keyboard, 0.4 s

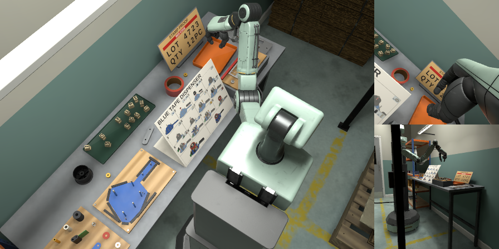R 107 1121 1062, 2 100 8, -87 -3 50, 14, tips 20 33 149, 20 79 150, 8 52 89, -13 49 80. Base. Camera 2296, -2 87 50, 100 2 0

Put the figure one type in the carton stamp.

> a110 f1 s35 i2 q6 l1
